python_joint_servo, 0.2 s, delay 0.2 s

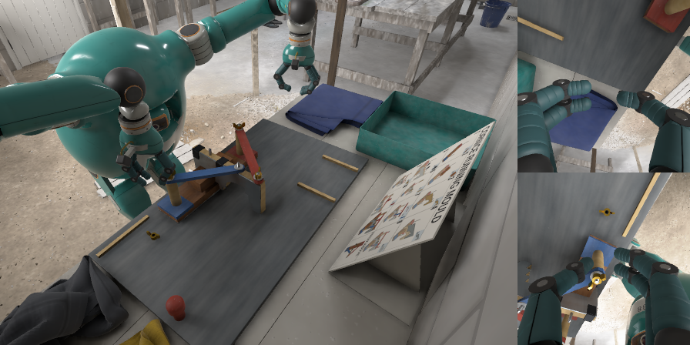R joints 140 84 -92 137 -64 82 52, 341 -184 173, -3 0 -100, -89 -45 3, 26, tips 0 -22 145, 12 21 147, -12 21 147. L joints 113 96 -65 117 -69 98 -109, 428 305 204, 0 -1 -100, -94 -35 1, 28, tips 0 24 129, 12 -22 131, -12 -22 131. Torso joints 377. Base. Camera 871 -473 686, -45 59 -67, 81 59 -2
right.servo_j([2.445, 1.467, -1.598, 2.387, -1.110, 1.436, 0.903])
right.gripper.move(0.026)
right.move_thumb(0.000, -0.022, 0.145)
right.move_index(0.012, 0.021, 0.147)
right.move_middle(-0.012, 0.021, 0.147)
left.servo_j([1.977, 1.668, -1.132, 2.042, -1.203, 1.708, -1.901])
left.gripper.move(0.028)
left.move_thumb(0.000, 0.024, 0.129)
left.move_index(0.012, -0.022, 0.131)
left.move_middle(-0.012, -0.022, 0.131)
torso.move(0.377)
base.move(0.000, 0.000, 0.000)

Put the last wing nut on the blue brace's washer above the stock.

right.servo_j([2.329, 1.527, -1.620, 2.430, -1.244, 1.395, 0.249])
right.move_middle(-0.012, 0.021, 0.146)
left.servo_j([1.979, 1.668, -1.131, 2.042, -1.202, 1.711, -1.901])
left.gripper.move(0.029)
left.move_thumb(0.000, 0.023, 0.129)
